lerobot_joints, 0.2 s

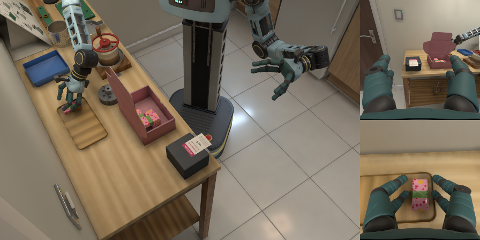R joints 95 54 -123 95 -133 61 11, 582 -382 51, 48 -39 -79, -63 -78 0, 47, tips 19 -32 131, 19 31 131, -19 32 131, -19 -31 131. L joints -8 14 55 118 -76 93 -143, 390 363 245, 70 -71 -7, -71 -70 6, 112, tips 19 66 131, 19 -66 131, -19 -66 131, -19 66 131. Torso joints 735. Base. Camera 1208 369 1070, -55 -22 -81, -34 94 -2
{"right_j1.pos": 94.9, "right_j2.pos": 53.9, "right_j3.pos": -123.0, "right_j4.pos": 94.5, "right_j5.pos": -133.2, "right_j6.pos": 60.6, "right_j7.pos": 11.1, "right_grip.pos": 42, "right_thumb_x.pos": 18.6, "right_thumb_y.pos": -31.8, "right_thumb_z.pos": 131.3, "right_index_x.pos": 18.6, "right_index_y.pos": 31.5, "right_index_z.pos": 131.0, "right_middle_x.pos": -18.6, "right_middle_y.pos": 31.7, "right_middle_z.pos": 130.8, "right_ring_x.pos": -18.6, "right_ring_y.pos": -31.5, "right_ring_z.pos": 131.0, "left_j1.pos": -7.7, "left_j2.pos": 13.9, "left_j3.pos": 55.1, "left_j4.pos": 118.2, "left_j5.pos": -75.7, "left_j6.pos": 92.8, "left_j7.pos": -143.0, "left_grip.pos": 100, "left_thumb_x.pos": 18.6, "left_thumb_y.pos": 66.1, "left_thumb_z.pos": 131.0, "left_index_x.pos": 18.6, "left_index_y.pos": -66.2, "left_index_z.pos": 131.0, "left_middle_x.pos": -18.6, "left_middle_y.pos": -66.2, "left_middle_z.pos": 131.0, "left_ring_x.pos": -18.6, "left_ring_y.pos": 66.2, "left_ring_z.pos": 131.0, "t1.pos": 735.3, "forward.pos": 0.0, "left.pos": 0.0, "turn_left.pos": 0.0}

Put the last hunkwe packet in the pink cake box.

{"right_j1.pos": 92.9, "right_j2.pos": 53.0, "right_j3.pos": -123.1, "right_j4.pos": 93.3, "right_j5.pos": -134.6, "right_j6.pos": 59.4, "right_j7.pos": 12.5, "right_grip.pos": 42, "right_thumb_x.pos": 18.6, "right_thumb_y.pos": -31.1, "right_thumb_z.pos": 131.3, "right_index_x.pos": 18.6, "right_index_y.pos": 31.3, "right_index_z.pos": 131.0, "right_middle_x.pos": -18.6, "right_middle_y.pos": 31.6, "right_middle_z.pos": 130.9, "right_ring_x.pos": -18.6, "right_ring_y.pos": -31.8, "right_ring_z.pos": 131.0, "left_j1.pos": -7.7, "left_j2.pos": 13.9, "left_j3.pos": 55.1, "left_j4.pos": 118.2, "left_j5.pos": -75.7, "left_j6.pos": 92.8, "left_j7.pos": -143.0, "left_grip.pos": 100, "left_thumb_x.pos": 18.6, "left_thumb_y.pos": 66.1, "left_thumb_z.pos": 131.0, "left_index_x.pos": 18.6, "left_index_y.pos": -66.2, "left_index_z.pos": 131.0, "left_middle_x.pos": -18.6, "left_middle_y.pos": -66.2, "left_middle_z.pos": 131.0, "left_ring_x.pos": -18.6, "left_ring_y.pos": 66.2, "left_ring_z.pos": 131.0, "t1.pos": 735.2, "forward.pos": 0.0, "left.pos": 0.0, "turn_left.pos": 0.0}
